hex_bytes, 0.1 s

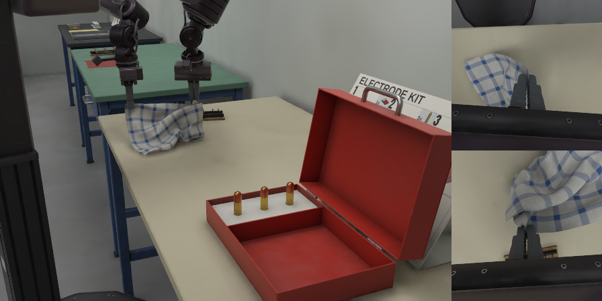R -105 393 1497, -1 99 14, -100 -1 6, 2. L -301 395 1456, 1 100 0, -24 1 97, 3. Base. Camera 1333, 0 35 94, 100 1 0

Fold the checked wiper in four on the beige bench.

84478C72D80A81F865FFF7B48517328018008FBFCF800800800
